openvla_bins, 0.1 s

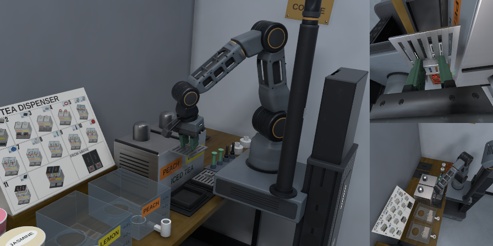R 16 69 1350, 8 85 52, -84 -22 49, 27. Base. Camera 733, 6 -94 -33

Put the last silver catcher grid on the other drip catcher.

127 148 135 128 128 128 1 128 128 128
